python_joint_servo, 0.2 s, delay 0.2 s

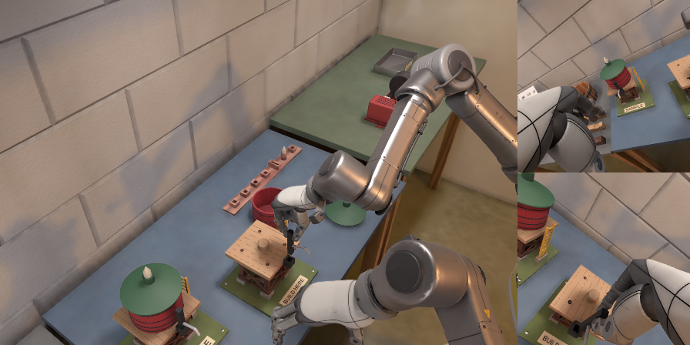R joints 130 36 -108 100 96 -71 107, 655 14 224, -6 2 -100, 93 -37 -6, 0, tips 17 39 134, 18 61 135, 7 48 68, -11 47 60. L joints 88 85 -46 124 90 -92 61, 556 303 330, 0 0 -100, -100 0 0, 104, tips 9 10 133, 25 -112 135, 6 -113 135, -11 -113 131. Torso joints 515. Base. Camera 558 683 969, 19 -74 -64, -97 -24 -1
right.servo_j([2.266, 0.620, -1.890, 1.753, 1.678, -1.237, 1.871])
right.gripper.move(0.000)
right.move_thumb(0.017, 0.039, 0.134)
right.move_index(0.018, 0.061, 0.135)
right.move_middle(0.007, 0.048, 0.068)
right.move_ring(-0.011, 0.047, 0.060)
left.servo_j([1.530, 1.485, -0.795, 2.169, 1.572, -1.613, 1.071])
left.gripper.move(0.104)
left.move_thumb(0.009, 0.010, 0.133)
left.move_index(0.025, -0.112, 0.135)
left.move_middle(0.006, -0.113, 0.135)
left.move_ring(-0.011, -0.113, 0.131)
torso.move(0.515)
base.move(0.000, 0.000, 0.000)

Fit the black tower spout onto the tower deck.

right.servo_j([2.255, 0.607, -1.898, 1.762, 1.666, -1.217, 1.897])
right.gripper.move(0.001)
right.move_thumb(0.018, 0.054, 0.129)
right.move_index(0.020, 0.045, 0.129)
right.move_middle(0.007, 0.048, 0.067)
left.servo_j([1.531, 1.485, -0.794, 2.168, 1.573, -1.613, 1.071])
